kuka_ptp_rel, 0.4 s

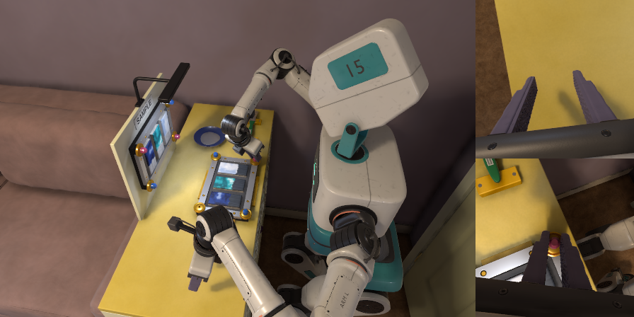R joints 123 20 -116 103 -56 102 9, 354 -173 54, -23 -44 -87, -88 47 -1, 17. L joints 127 71 -107 117 -82 91 -134, 429 335 82, 24 1 -97, 4 -100 0, 56. Torso joints 220. Base. Camera 241 694 884, 15 -71 -69, -98 -20 0

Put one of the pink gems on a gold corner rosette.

R: PTP_REL {A1 0.04, A2 -0.09, A3 0.04, A4 -0.01, A5 0.10, A6 0.03, A7 0.11}
R: GRIP(31.6)
L: PTP_REL {A1 0.03, A2 0.06, A3 0.01, A4 0.05, A5 0.00, A6 0.02, A7 -0.01}
